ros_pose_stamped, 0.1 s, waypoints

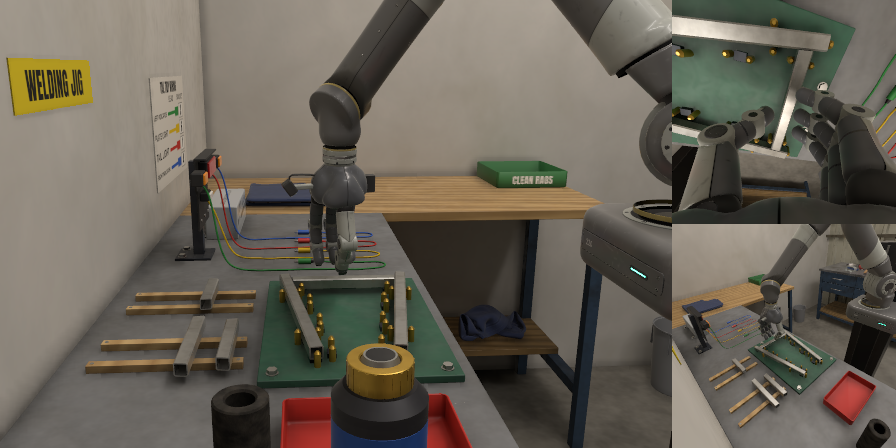R 490 -325 83, 1 -6 -100, 21 -98 6, 26, tips 0 -25 175, 30 23 178, 0 24 178, -30 24 178. Base. Camera 548 740 417, -5 -97 -25, -100 5 0
pose: {position: {x: 0.4902, y: -0.3249, z: 0.0831}, orientation: {x: 0.994, y: 0.105, z: 0.001, w: 0.030}}
gripper: {position: 0.0256}
thumb: {thumb_x: 0.0000, thumb_y: -0.0254, thumb_z: 0.1754}
index: {index_x: 0.0303, index_y: 0.0235, index_z: 0.1780}
middle: {middle_x: 0.0000, middle_y: 0.0235, middle_z: 0.1780}
ring: {ring_x: -0.0303, ring_y: 0.0235, ring_z: 0.1780}
base: {forward: 0.0000, left: 0.0000, turn_left: 0.000}

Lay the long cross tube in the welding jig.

pose: {position: {x: 0.5415, y: -0.2754, z: 0.0950}, orientation: {x: 0.965, y: 0.260, z: 0.003, w: 0.026}}
gripper: {position: 0.0261}
thumb: {thumb_x: 0.0000, thumb_y: -0.0252, thumb_z: 0.1753}
index: {index_x: 0.0303, index_y: 0.0234, index_z: 0.1779}
middle: {middle_x: 0.0000, middle_y: 0.0238, middle_z: 0.1779}
ring: {ring_x: -0.0303, ring_y: 0.0238, ring_z: 0.1780}
base: {forward: -0.0004, left: 0.0000, turn_left: 0.000}
